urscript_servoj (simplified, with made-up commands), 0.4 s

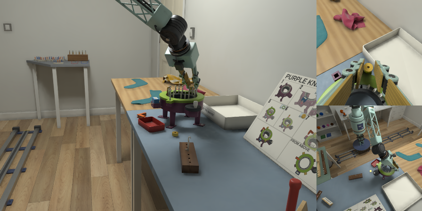R joints 10 66 60 56 43 -97, 1191 -2 921, 46 50 -74, 74 -67 1, 29. Torso joints 160. Camera 708 -1200 1177, 25 93 -28, 97 -25 2
servoj([0.1664, 1.1563, 1.0427, 0.9826, 0.7472, -1.6869])
rq_move(213)
set_torso([0.160])

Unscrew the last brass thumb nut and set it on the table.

servoj([0.1655, 1.1592, 1.0337, 0.9700, 0.7565, -1.6749])
rq_move(236)
